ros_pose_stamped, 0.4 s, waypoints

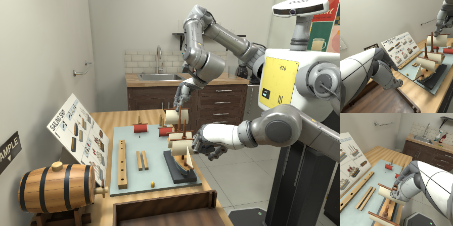R 555 0 258, 38 3 -92, 8 -100 0, 9, tips 16 32 134, 17 66 135, 7 48 67, -11 47 60. L 530 311 218, 14 -45 -88, -88 35 -32, 18, tips 15 -27 135, 17 -75 136, 7 -47 80, -11 -43 71. Base. Camera 721 843 536, -15 -93 -34, -99 15 2
right_pose: {position: {x: 0.5551, y: -0.0004, z: 0.2579}, orientation: {x: -0.980, y: -0.041, z: -0.196, w: 0.009}}
right_gripper: {position: 0.0091}
right_thumb: {thumb_x: 0.0155, thumb_y: 0.0320, thumb_z: 0.1342}
right_index: {index_x: 0.0167, index_y: 0.0663, index_z: 0.1351}
right_middle: {middle_x: 0.0071, middle_y: 0.0484, middle_z: 0.0672}
right_ring: {ring_x: -0.0107, ring_y: 0.0466, ring_z: 0.0598}
left_pose: {position: {x: 0.5305, y: 0.3110, z: 0.2182}, orientation: {x: 0.518, y: -0.821, z: 0.234, w: 0.061}}
left_gripper: {position: 0.0179}
left_thumb: {thumb_x: 0.0146, thumb_y: -0.0270, thumb_z: 0.1346}
left_index: {index_x: 0.0167, index_y: -0.0750, index_z: 0.1357}
left_middle: {middle_x: 0.0071, middle_y: -0.0472, middle_z: 0.0801}
left_ring: {ring_x: -0.0108, ring_y: -0.0434, ring_z: 0.0712}
base: {forward: 0.0000, left: 0.0000, turn_left: 0.000}

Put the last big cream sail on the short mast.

right_pose: {position: {x: 0.5554, y: 0.0015, z: 0.2159}, orientation: {x: -0.980, y: -0.042, z: -0.196, w: 0.012}}
right_gripper: {position: 0.0000}
right_thumb: {thumb_x: 0.0155, thumb_y: 0.0411, thumb_z: 0.1321}
right_index: {index_x: 0.0178, index_y: 0.0580, index_z: 0.1326}
right_middle: {middle_x: 0.0070, middle_y: 0.0484, middle_z: 0.0671}
right_ring: {ring_x: -0.0107, ring_y: 0.0462, ring_z: 0.0602}
left_pose: {position: {x: 0.5309, y: 0.3104, z: 0.2182}, orientation: {x: 0.518, y: -0.821, z: 0.234, w: 0.061}}
left_gripper: {position: 0.0183}
left_thumb: {thumb_x: 0.0146, thumb_y: -0.0271, thumb_z: 0.1346}
left_index: {index_x: 0.0166, index_y: -0.0749, index_z: 0.1357}
left_middle: {middle_x: 0.0071, middle_y: -0.0465, middle_z: 0.0792}
left_ring: {ring_x: -0.0108, ring_y: -0.0435, ring_z: 0.0708}
base: {forward: 0.0001, left: 0.0001, turn_left: 0.000}
